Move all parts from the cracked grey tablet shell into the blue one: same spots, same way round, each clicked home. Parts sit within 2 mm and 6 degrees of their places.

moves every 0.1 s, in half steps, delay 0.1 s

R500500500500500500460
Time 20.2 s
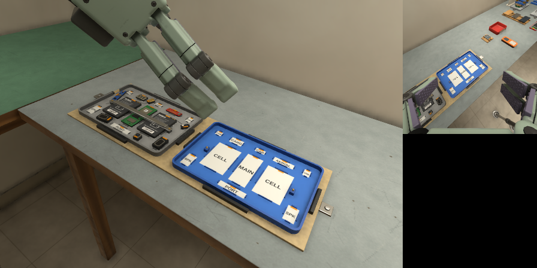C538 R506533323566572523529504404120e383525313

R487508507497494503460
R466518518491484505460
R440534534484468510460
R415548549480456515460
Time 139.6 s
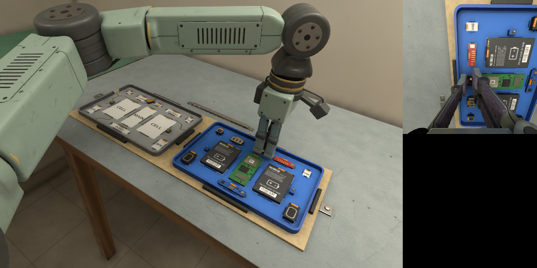C538 R545590358500600501446501416010e456539356

R500522500
R500510500
R500498500
R500494500
R500492500499500498500
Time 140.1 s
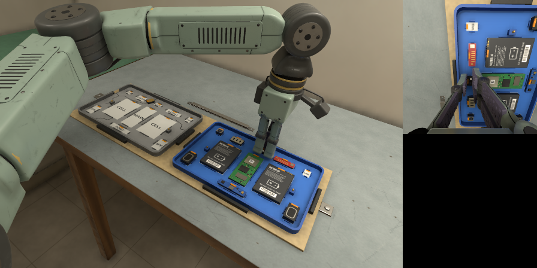C538 R545590358499600500446500416010e456539356

hold
hold
hold
R502502499
R502504499
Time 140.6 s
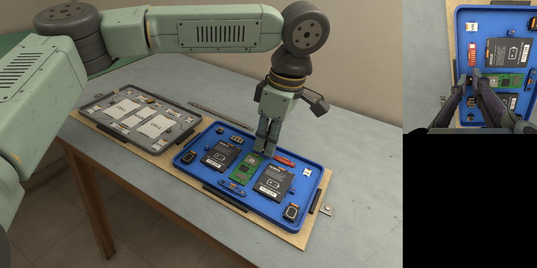C538 R545589358500600500446500416010e455539356

R500504500
hold
hold
R500500500500500500510
R500500500500500500505
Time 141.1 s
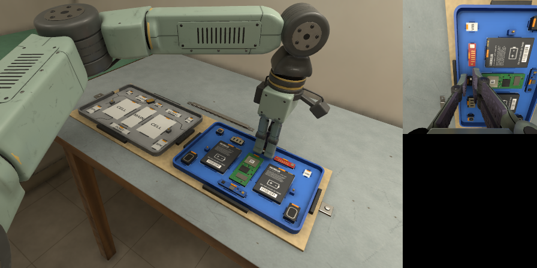C538 R545590358500600500446500416011e455539356

hold
hold
R500492500
R500472500
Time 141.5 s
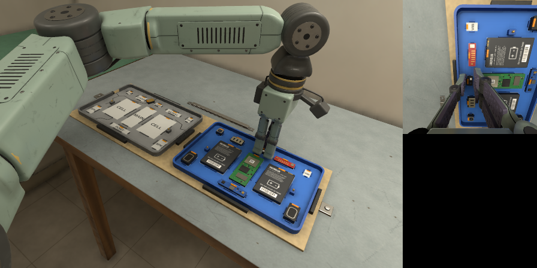C538 R545590358500600500446500416015e455539356

R493464505500496500500
R481474511500492500500
R457482528500480500500
R429480546500464500500
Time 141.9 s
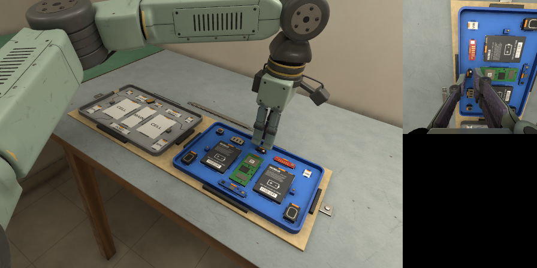C538 R542584360500600500449500414015e454536355

R408480558500452500500
R404484559500452500500e419496486
R401490562501450502500e420504484
R402494560501450502500e428500481
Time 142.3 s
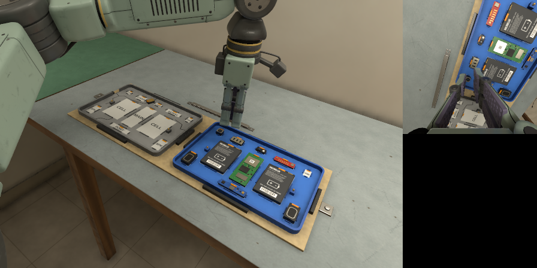C538 R520580373500600500486500401015e434535352

R403496562500450500500
R405498561500452500500
R403502562500452500500
R401506562501450502500
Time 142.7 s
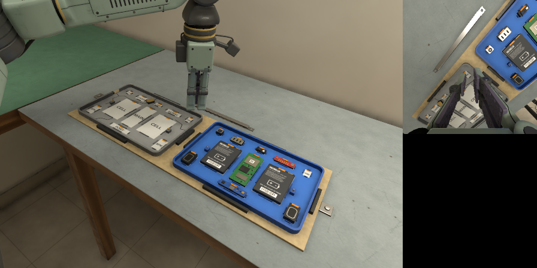C538 R500579386501600500522500402015e419534347

R401510562501450502500
R404514559500452500500
R411518555500456500500
R430520543501464502500
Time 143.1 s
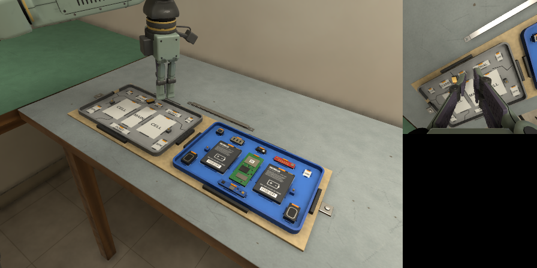C538 R481582398501600500552500414015e412535344

R459516527501478502500
R484508510
hold
hold
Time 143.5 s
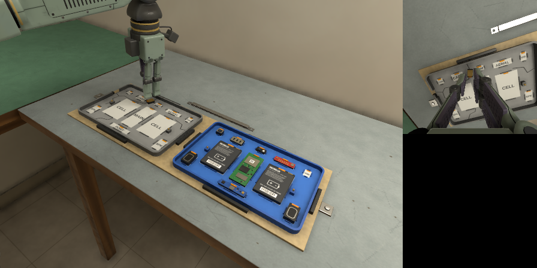C538 R474584402500600500563500422015e408536342

hold
R501508502500500500505
R503514501
R502518499
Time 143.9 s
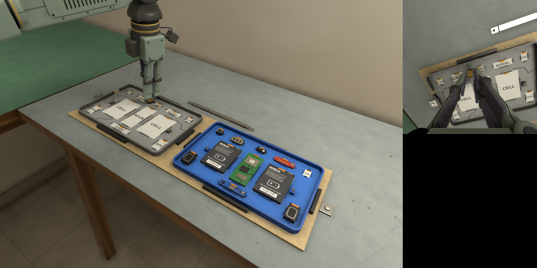C538 R474585403500600500563500422017e408536342

R499518498
R498518501
R500516500
R502510499
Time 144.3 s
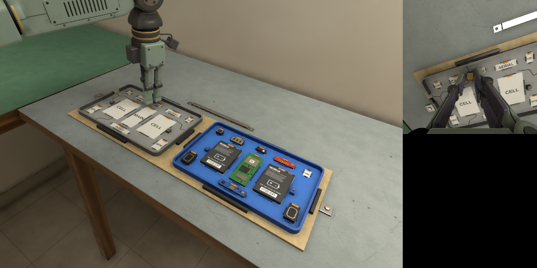C538 R474589403500600500563500422020e408538342

hold
hold
R500500500500500500479
hold
hold
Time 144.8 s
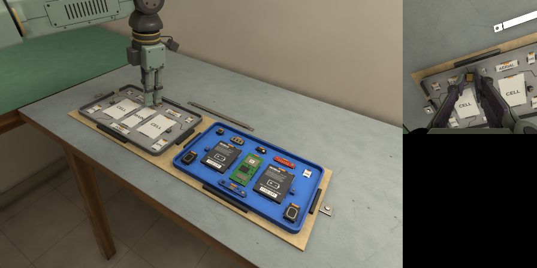C538 R474590402500600500563500422017e408539342

hold
hold
hold
R500496500
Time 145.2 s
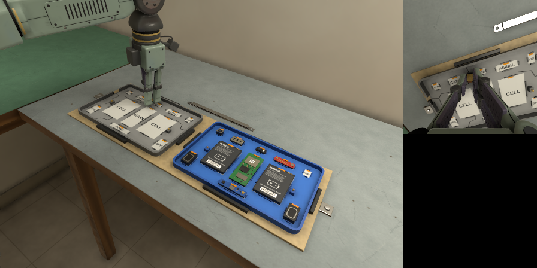C538 R474590402500600500563500422012e408539342

R500482500
R502466499500502500500
R512468492500512500500
R531478479500528500500
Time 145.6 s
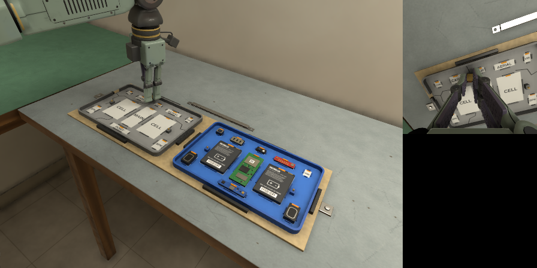C538 R474586402500600500562500422012e408537342

R564484459500556500500
R594484442500582500500e537500521
R612486431500596500500e552502528
R611488429498598501500e559504530
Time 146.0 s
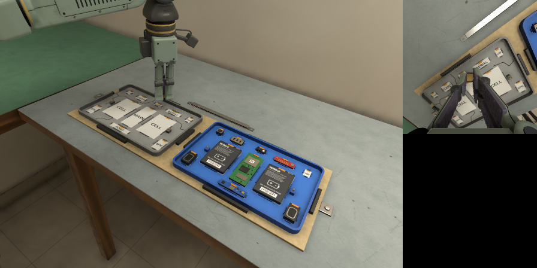C538 R486582395500600501529501404012e413536344

R607492431498596501500e561478523
R609496430499598498500e564472520
R607498431499598498500e574488523
R607500431499596498500e581506525
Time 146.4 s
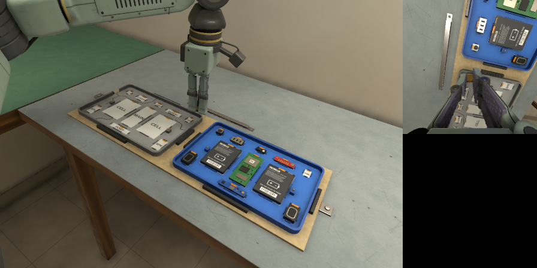C538 R510580379499600500457500410012e426532350

R608502433500596500500e586512523
R607504431500596500500
R607508431500596500500
R609510430499598498500
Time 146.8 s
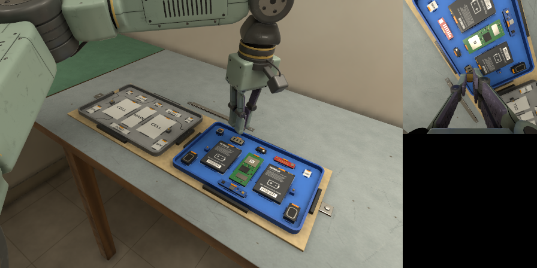C538 R533580365499600500408500460012e445534354

R608514433499596498500
R602518435500592500500
R588520442500580500500
R563518461499556498500
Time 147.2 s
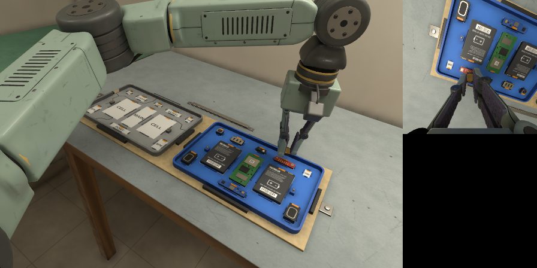C538 R556583350499600500405499530012e468536355

R530510483499528498500
R509504495499510498500
R500500500
hold
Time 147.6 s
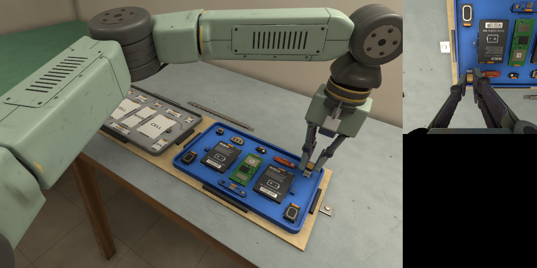C538 R565586344500600500416500555012e476538353

hold
R500506500
R502512499
R502516499
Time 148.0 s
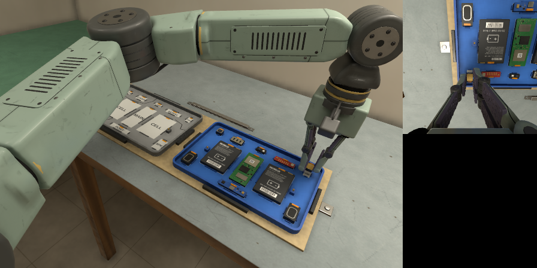C538 R565587344500600500416500554012e476538353

R500518500
R498518501
R498518501
R500520500
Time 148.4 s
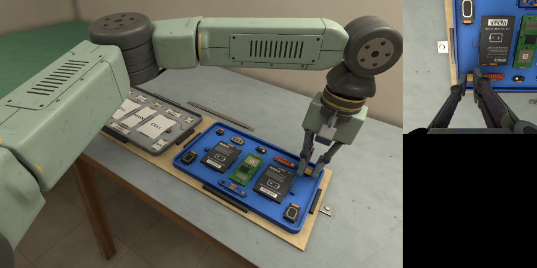C538 R565590344500600500416500554012e476540354

R500524500
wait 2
R500512500
R500500500
R500494500
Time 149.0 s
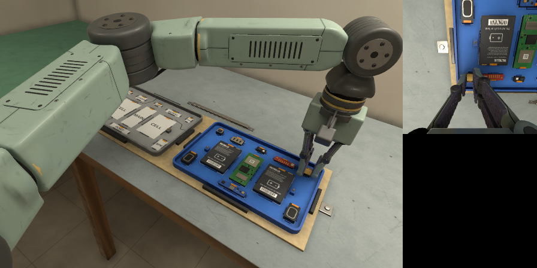C538 R565590344500600500416500554012e476540354

R500492500
R500492500
hold
hold
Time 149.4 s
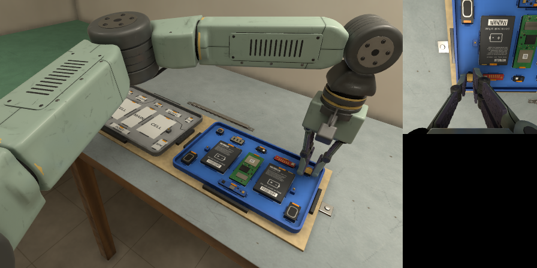C538 R565589344501600500416501554012e476540354

R500502500
R500506500
hold
hold
R500500500500500500510
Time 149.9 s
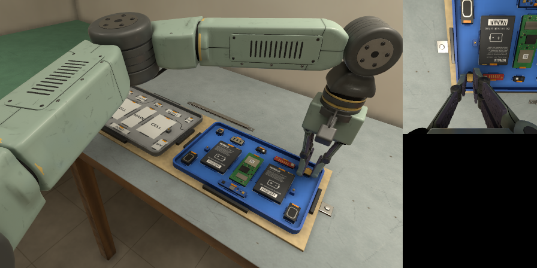C538 R565590344500600500416500554012e476540354

R500500500500500500504
R500498500
R500482500
R498466501500498500500
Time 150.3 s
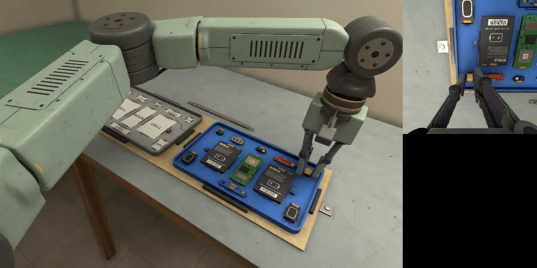C538 R565590344500600500416500554016e476540354

R489466512500488500500
R478476527500474500500
R453480554500450500500
R432476579500426500500
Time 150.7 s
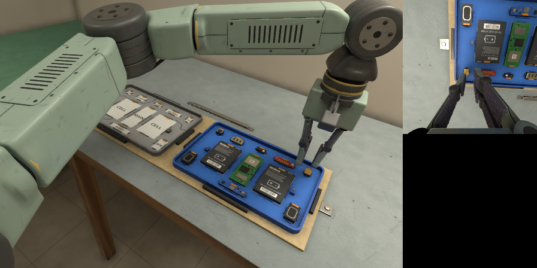C538 R563583347500600500411500546016e474537354

R424480592500414500500
R421488595500410500500
R420498594500412500500e437500503
R422504593501414502500
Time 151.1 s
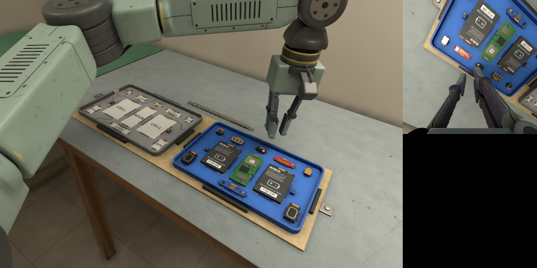C538 R545579368501600500402501481016e455534355

R420512594501412502500
R424516590500414500500
R438522572500430500500
R455522554500450500500
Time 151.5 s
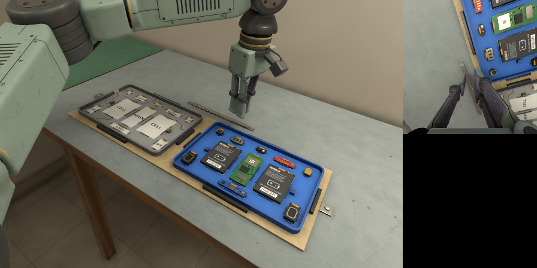C538 R531581385500600500427500431016e447534355

R476516528503474501500
R493506509503490501500
hold
hold
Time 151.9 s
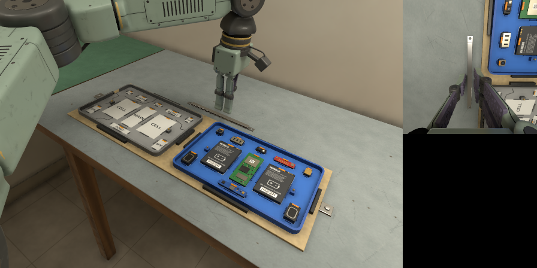C538 R524585392500600500446500416016e443535354

R500500500
hold
R500508500500500500505
R500522500
R500528500
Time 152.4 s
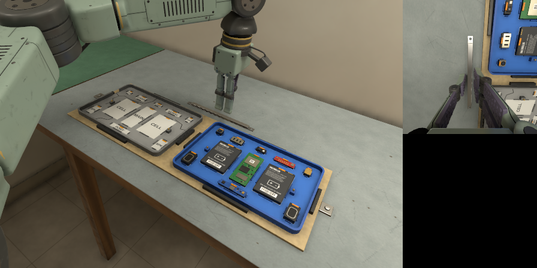C538 R525585392500600500446500416016e443536354

R502524499
R500520500
R500518500
R500512500
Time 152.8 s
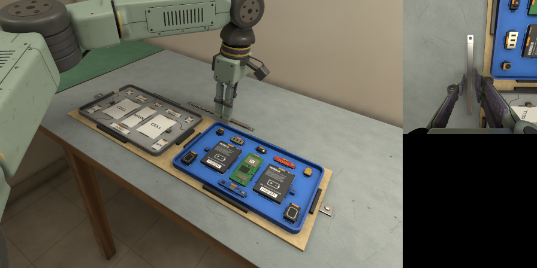C538 R525590392500600500446500416021e443538355

R500506500
hold
R500500500
hold
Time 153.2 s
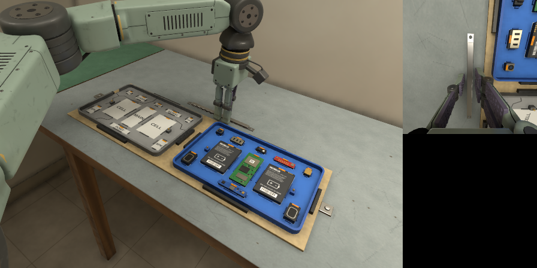C538 R525592392500600500446500416021e443539355

R500500500500500500479
R500500500
hold
hold
hold
